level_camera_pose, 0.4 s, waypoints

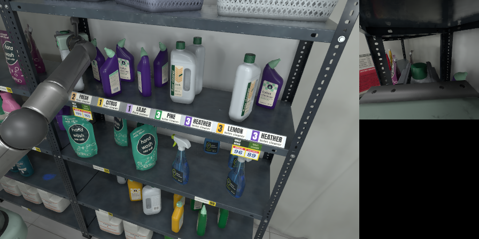R -474 214 967, -64 -10 76, 76 0 65, 34. Base. Camera 1240, 2 54 84, 100 -3 0
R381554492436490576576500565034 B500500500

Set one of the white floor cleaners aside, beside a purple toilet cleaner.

R385550490442489581581500558025
